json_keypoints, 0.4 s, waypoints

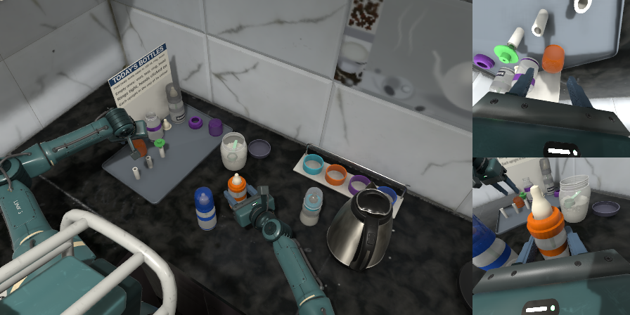R 545 214 69, 25 93 -26, 97 -25 0, 52. L 458 594 87, 30 40 -86, -81 59 -1, 66. Base. Camera 88 -248 998, 45 45 -77, 69 -72 -2
{"right": {"points": [515.1, 102.5, 100.7, 509.6, 223.6, 69.0, 579.7, 205.1, 69.1]}, "left": {"points": [421.3, 545.7, 191.2, 423.1, 619.0, 87.0, 492.5, 568.3, 88.0]}, "base": [0.0, 0.0, 0.000]}

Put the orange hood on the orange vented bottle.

{"right": {"points": [515.1, 102.6, 100.6, 512.6, 223.0, 68.9, 576.6, 206.1, 69.0]}, "left": {"points": [427.0, 552.5, 159.7, 428.8, 626.1, 55.6, 498.1, 575.3, 56.4]}, "base": [-0.1, 0.0, 0.000]}
